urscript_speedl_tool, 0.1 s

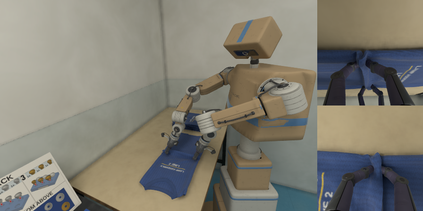R -2 674 971, -38 91 19, 44 0 90, 4, tips 0 2 143, 0 22 145. L 168 674 889, -38 91 19, -44 0 -90, 4, tips 0 -4 143, 0 -25 145. Base. Camera 692, -3 31 95, 100 9 0

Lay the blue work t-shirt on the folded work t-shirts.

speedl(in_tool([0.012, -0.003, -0.017, 0.00, 0.00, 0.00]), a=5) # right
rq_move(255) # right
set_thumb([0.000, 0.000, 0.000]) # right
set_index([0.000, 0.000, 0.000]) # right
speedl(in_tool([-0.009, -0.003, -0.013, 0.00, 0.00, 0.00]), a=5) # left
rq_move(255) # left
set_thumb([0.000, 0.000, 0.000]) # left
set_index([0.000, 0.000, 0.000]) # left
set_base([0.000, 0.000, 0.00])
